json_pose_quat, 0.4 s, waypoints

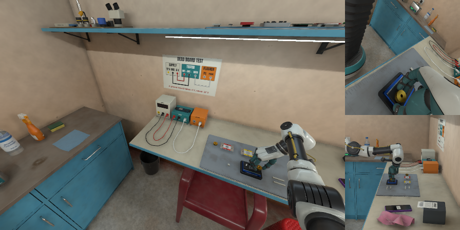R 505 -430 50, 0 1 -100, 7 100 1, 28, tips 15 25 124, 24 68 125, 7 69 125, -10 40 66, -21 39 60. Base. Camera 86 -1 653, 82 4 -57, 4 -100 0
{"arm": {"position": [0.505, -0.430, 0.050], "rotation": [0.001, 0.035, 0.999, 0.005], "gripper": 0.028, "thumb": [0.015, 0.025, 0.124], "index": [0.024, 0.068, 0.125], "middle": [0.007, 0.069, 0.125], "ring": [-0.010, 0.040, 0.066], "little": [-0.021, 0.039, 0.060]}, "base": [0.000, 0.000, 0.000]}

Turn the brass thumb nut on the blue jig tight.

{"arm": {"position": [0.504, -0.431, 0.050], "rotation": [0.001, 0.035, 0.999, 0.001], "gripper": 0.022, "thumb": [0.015, 0.030, 0.124], "index": [0.024, 0.063, 0.125], "middle": [0.007, 0.064, 0.125]}}
